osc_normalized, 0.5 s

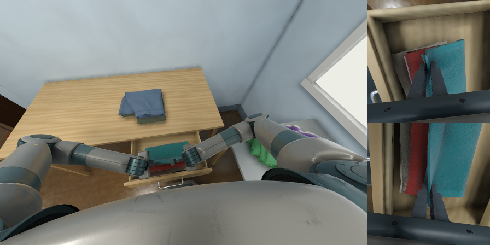R 348 -67 754, 28 0 -96, 96 1 28, 8. L 345 163 754, 28 0 -96, 96 1 28, 11. Base. Head -9 57. Camera 123 -10 1524, 53 -8 -84, -15 -99 0

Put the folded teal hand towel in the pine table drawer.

[-0.029, 0.004, -0.035, 0.006, 0.053, 0.000, 0.88, -0.029, -0.001, -0.035, 0.005, 0.055, -0.001, 0.90, 0.000, 0.000, 0.000, 0.000, 0.000]
